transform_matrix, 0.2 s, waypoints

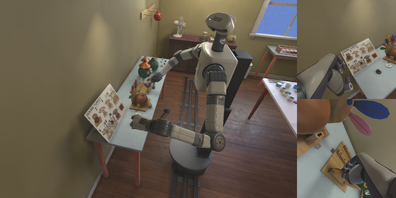R 525 -320 774, -4 -50 -87, 100 -9 0, 2, tips 15 37 126, 24 54 126, 6 55 126, -10 40 66, -22 39 60. L 470 441 1026, 22 -41 -88, -91 25 -34, 13, tips 17 -27 106, 18 -66 108, 7 -44 74, -10 -41 66, -21 -39 60. Base. Camera 349 1047 1708, 9 -77 -63, -99 -15 4
right matrix: 0.078 0.996 -0.043 0.525 0.864 -0.089 -0.496 -0.320 -0.498 0.002 -0.867 0.774; gripper: 0.002; thumb: 0.015 0.037 0.126; index: 0.024 0.054 0.126; middle: 0.006 0.055 0.126; ring: -0.010 0.040 0.066; little: -0.022 0.039 0.060
left matrix: -0.358 -0.908 0.218 0.470 -0.877 0.246 -0.413 0.441 0.322 -0.339 -0.884 1.026; gripper: 0.013; thumb: 0.017 -0.027 0.106; index: 0.018 -0.066 0.108; middle: 0.007 -0.044 0.074; ring: -0.010 -0.041 0.066; little: -0.021 -0.039 0.060
base: 0.000 0.000 0.000

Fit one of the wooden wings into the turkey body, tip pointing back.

right matrix: 0.078 0.996 -0.044 0.525 0.864 -0.089 -0.496 -0.320 -0.498 0.001 -0.867 0.773; gripper: 0.000; thumb: 0.017 0.056 0.119; index: 0.022 0.050 0.123; middle: 0.006 0.050 0.122; ring: -0.010 0.040 0.063; little: -0.021 0.040 0.058
left matrix: -0.358 -0.908 0.218 0.470 -0.877 0.246 -0.413 0.441 0.321 -0.339 -0.884 1.026; little: -0.022 -0.039 0.059
